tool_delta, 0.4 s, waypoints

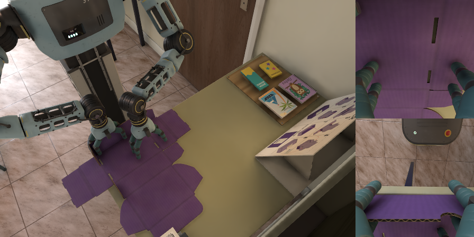R -310 920 512, 1 100 -2, 79 1 61, 97, tips 19 -56 131, 19 57 131, -19 56 131, -19 -56 131. L -154 924 495, 13 98 -18, 80 0 60, 106, tips 19 61 131, 19 -61 131, -19 -61 131, -19 61 131. Base. Camera 938, -4 83 55, 100 5 0

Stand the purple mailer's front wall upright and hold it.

R494501517500509500499t500499501i500500501 L504502511500499500484t502485503i500523503m500500500r500500500 B500500500
